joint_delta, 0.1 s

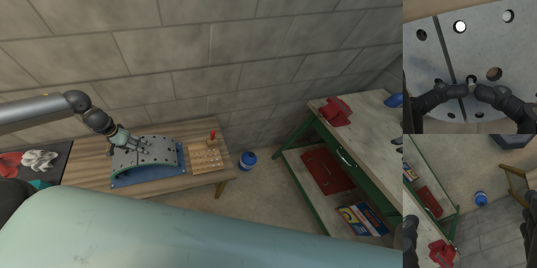R joints 134 -12 93 116 74 41 72, 358 -490 1360, 0 0 -100, 0 100 0, 126, tips 0 -75 145, 23 74 147, 0 74 147, -23 74 147. L joints 75 81 -97 112 -64 -4 35, 399 410 1018, 3 -14 -99, -11 98 -14, 5, tips 0 14 130, 23 -88 140, 0 -9 131, -23 -87 141. Torso joints 937. Base. Head 10 56. Camera 124 14 1652, 55 10 -83, 17 -98 0

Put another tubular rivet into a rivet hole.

R500500500500500500501500m500500500 L496496498493506499497495t500496498i500495496m500503497r500500500 B500500500 E499500
